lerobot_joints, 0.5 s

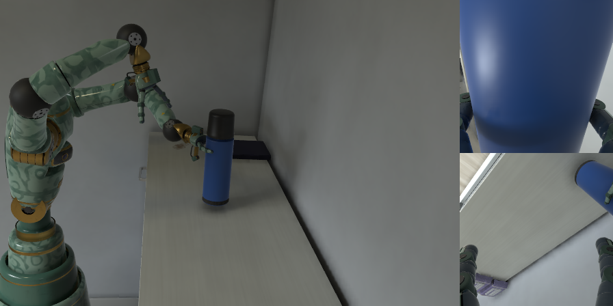R joints -2 132 41 81 -60 100 148, 371 -317 1223, 34 -9 -94, 63 76 16, 83, tips 0 -50 96, 0 49 97. L joints 118 -1 -115 76 -8 -28 40, 549 -197 1090, 71 -71 0, 71 71 0, 65, tips 0 36 97, 0 -40 97. Torso joints 301. Camera 368 -1389 1567, 16 91 -38, 99 -13 9
{"right_j1.pos": -2.5, "right_j2.pos": 132.2, "right_j3.pos": 41.0, "right_j4.pos": 80.6, "right_j5.pos": -59.7, "right_j6.pos": 100.1, "right_j7.pos": 147.8, "right_grip.pos": 100, "right_thumb_x.pos": 0.0, "right_thumb_y.pos": -50.2, "right_thumb_z.pos": 96.4, "right_index_x.pos": 0.0, "right_index_y.pos": 49.4, "right_index_z.pos": 97.1, "left_j1.pos": 118.2, "left_j2.pos": -0.5, "left_j3.pos": -115.2, "left_j4.pos": 75.6, "left_j5.pos": -8.3, "left_j6.pos": -27.7, "left_j7.pos": 39.9, "left_grip.pos": 78, "left_thumb_x.pos": 0.0, "left_thumb_y.pos": 35.7, "left_thumb_z.pos": 96.7, "left_index_x.pos": 0.0, "left_index_y.pos": -40.4, "left_index_z.pos": 96.9, "t1.pos": 301.1}

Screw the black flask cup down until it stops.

{"right_j1.pos": -2.4, "right_j2.pos": 132.2, "right_j3.pos": 41.0, "right_j4.pos": 80.7, "right_j5.pos": -59.7, "right_j6.pos": 100.1, "right_j7.pos": 147.8, "right_grip.pos": 100, "right_thumb_x.pos": 0.0, "right_thumb_y.pos": -50.1, "right_thumb_z.pos": 96.5, "right_index_x.pos": 0.0, "right_index_y.pos": 49.3, "right_index_z.pos": 97.1, "left_j1.pos": 110.9, "left_j2.pos": -2.9, "left_j3.pos": -113.9, "left_j4.pos": 53.4, "left_j5.pos": -11.1, "left_j6.pos": -17.1, "left_j7.pos": 38.9, "left_grip.pos": 60, "left_thumb_x.pos": 0.0, "left_thumb_y.pos": 1.9, "left_thumb_z.pos": 88.8, "left_index_x.pos": 0.0, "left_index_y.pos": 11.4, "left_index_z.pos": 81.3, "t1.pos": 301.2}
